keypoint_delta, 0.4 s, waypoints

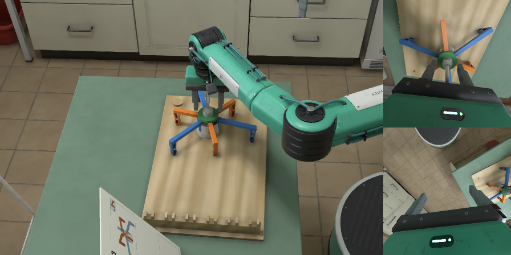R 293 915 1341, 0 100 0, -42 0 -91, 110. L 12 1082 1112, 0 100 0, -100 0 10, 54. Camera 2032, -2 72 69, 100 3 0

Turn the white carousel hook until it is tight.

R500500500 L498500500524500439479500561
